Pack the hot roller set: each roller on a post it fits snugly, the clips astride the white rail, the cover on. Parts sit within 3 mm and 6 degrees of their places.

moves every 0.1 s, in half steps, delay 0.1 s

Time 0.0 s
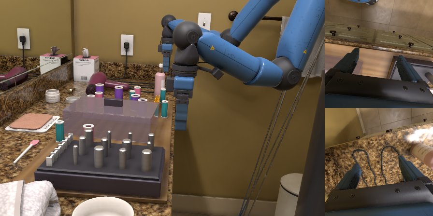C517 R511574660500600500491500400094e580528621 L517574461500600500491500400094e590540482

hold
R491484497501500504500 L517500493500498503500
R473458489501500509500 L541500481500494507500
R459434483501500516500 L567500470501490512500
R449418479502500523500 L583498462500486514500
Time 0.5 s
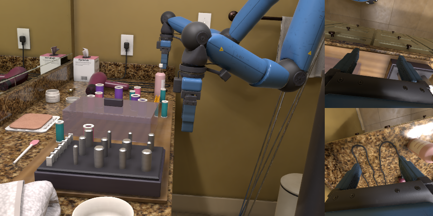C517 R505566658493600501491500400094e578527620 L525574457495600500495500400094e599541483

R452420480502500523500 L591498459500482517500
R460434484501500516500 L594500459500482517500
R474460491501500509500 L583500465499486513500
R488484496 L565500472500488510500
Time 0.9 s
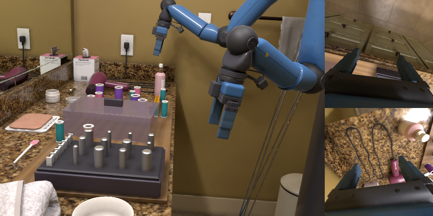C517 R497552654480598502491500400094e574525620 L545574448483598499508500400094e617543491

L540500480499492506500
L516500491
hold
R500500500
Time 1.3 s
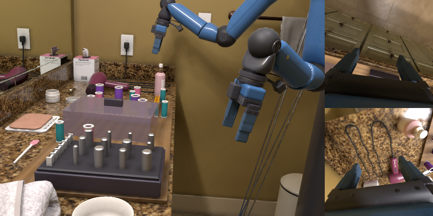C517 R497552654480598502491500400094e574525620 L550574446480598498511500401094e620542495

hold
B502503500
B507509501
B515517502
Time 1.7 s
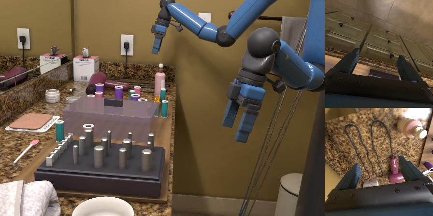C517 R496552653480598502491500400094e573525619 L550573445480598498511500401094e619542493

B522526503
B528533503
B531537504
B533539504
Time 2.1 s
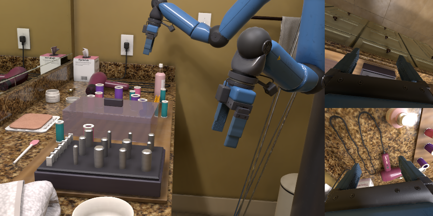C517 R482552639480598502492500400094e560525606 L537574431480598498512500401094e607542481

B532539504
B531537503
B527532503
B522526503
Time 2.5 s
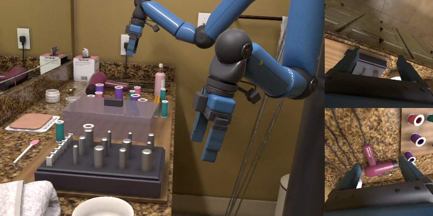C517 R465552622480598502493501400094e544525590 L523574414481598498513500401094e592542465

B516519502
B510511501
hold
hold
